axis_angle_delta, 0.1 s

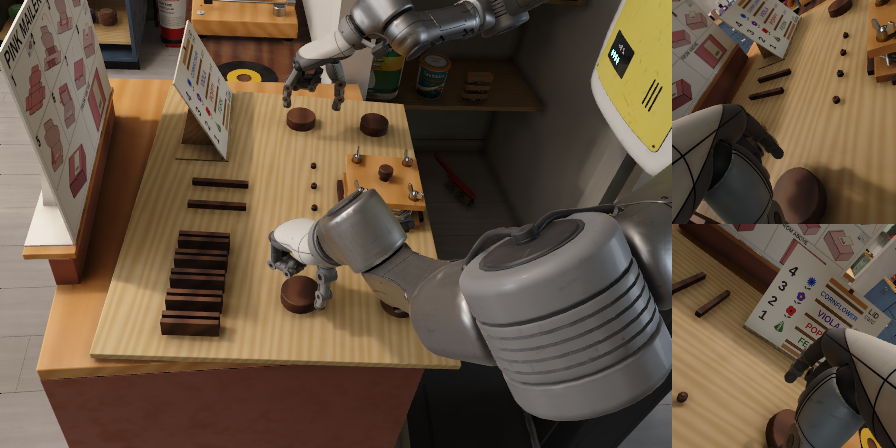R 530 -312 98, 0 0 -100, 100 -2 0, 53, tips 11 4 134, 16 98 136, 7 47 80, -11 43 71. L 540 103 56, 0 0 -100, -64 77 0, 53, tips 11 -3 134, 16 -98 135, 7 -47 80, -11 -44 71. Base. Camera 580 687 735, -10 -72 -69, -99 3 11

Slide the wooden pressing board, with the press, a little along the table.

right position: 0.9 -2.9 -0.8; rotation: -0.05 0.00 -1.00 14.5; gripper: 5.2; thumb: 0.0 0.1 0.0; index: 0.0 0.0 0.0; middle: 0.0 0.0 0.0; ring: 0.0 0.0 0.0
left position: 0.0 0.0 0.0; rotation: 0.08 -0.35 0.93 0.1; gripper: 5.3; thumb: 0.1 0.0 0.0; index: 0.0 -0.1 0.0; middle: 0.0 0.0 0.0; ring: 0.0 0.0 -0.1
base: 0.0 0.0 0.0
